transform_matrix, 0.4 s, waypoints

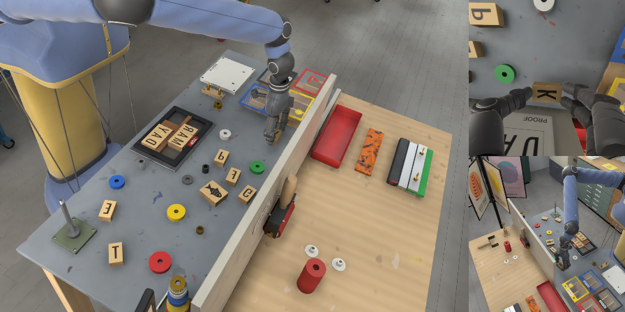R 847 135 82, 11 4 -99, -21 98 1, 51, tips 0 -37 176, 15 36 178, -15 37 178. Base. Camera 1172 -742 938, -32 60 -73, 82 56 11
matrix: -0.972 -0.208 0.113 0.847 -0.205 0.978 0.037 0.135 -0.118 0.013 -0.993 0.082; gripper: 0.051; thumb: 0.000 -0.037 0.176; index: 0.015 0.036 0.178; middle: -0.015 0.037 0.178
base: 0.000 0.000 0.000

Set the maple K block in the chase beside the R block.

matrix: -0.745 -0.612 0.264 0.763 -0.611 0.786 0.099 0.103 -0.268 -0.088 -0.960 0.091; gripper: 0.037; thumb: 0.000 -0.029 0.174; index: 0.015 0.030 0.176; middle: -0.015 0.029 0.177
